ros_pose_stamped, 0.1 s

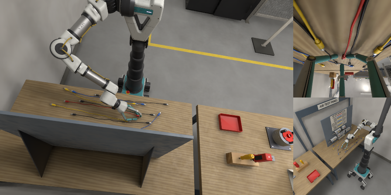R 495 70 818, 6 73 -68, -84 41 36, 32, tips 0 -22 198, 18 12 199, -20 11 199. Base. Camera 911 23 1964, -45 7 -89, -10 99 13
pose: {position: {x: 0.4953, y: 0.0697, z: 0.8181}, orientation: {x: -0.426, y: 0.811, z: 0.339, w: 0.216}}
gripper: {position: 0.0320}
thumb: {thumb_x: 0.0000, thumb_y: -0.0224, thumb_z: 0.1982}
index: {index_x: 0.0182, index_y: 0.0117, index_z: 0.1990}
middle: {middle_x: -0.0203, middle_y: 0.0113, middle_z: 0.1995}
base: {forward: 0.0000, left: 0.0000, turn_left: 0.000}

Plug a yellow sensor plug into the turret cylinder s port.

pose: {position: {x: 0.4948, y: 0.0695, z: 0.8212}, orientation: {x: -0.425, y: 0.812, z: 0.338, w: 0.215}}
gripper: {position: 0.0363}
thumb: {thumb_x: 0.0000, thumb_y: -0.0292, thumb_z: 0.2002}
index: {index_x: 0.0190, index_y: 0.0114, index_z: 0.1989}
middle: {middle_x: -0.0191, middle_y: 0.0111, middle_z: 0.1994}
